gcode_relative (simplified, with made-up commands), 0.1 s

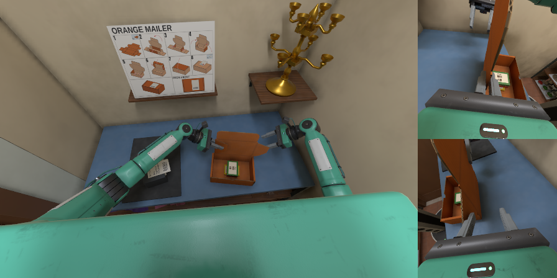R 544 -333 1023, 15 72 -68, 98 -19 1, 57. L 542 -105 1014, -18 -86 -47, -98 21 0, 8. Base. Head -5 56. Camera 128 -7 1703, 56 -5 -83, -8 -100 0

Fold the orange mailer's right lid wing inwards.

T1 G91 G1 X-9.9 Y4.3 Z-0.3 A0.0 B0.0 C0.0 S57.6
T2 G91 G1 X0.0 Y0.0 Z0.0 A0.0 B0.0 C0.0 S0.0
